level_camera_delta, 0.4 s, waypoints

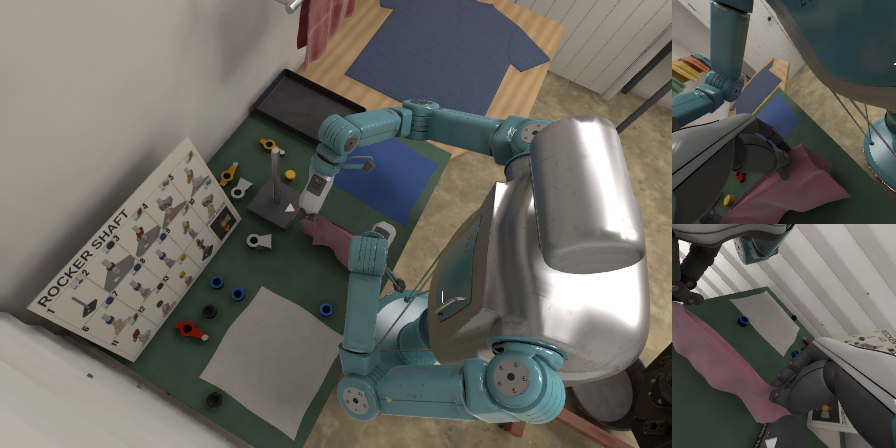R 41 895 451, -5 100 2, -48 0 -88, 0, tips 16 37 124, 21 51 125, 3 45 125. L 192 894 364, -5 100 2, -48 -1 -88, 0, tips 17 -57 121, 21 -70 124, 5 -39 121. Base. Camera 1012, 10 90 43, 99 -11 0

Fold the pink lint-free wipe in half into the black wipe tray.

R497455505500500500500t503530487i498479490m503491495 L498455505500500500501t502481489i499516496m500503498
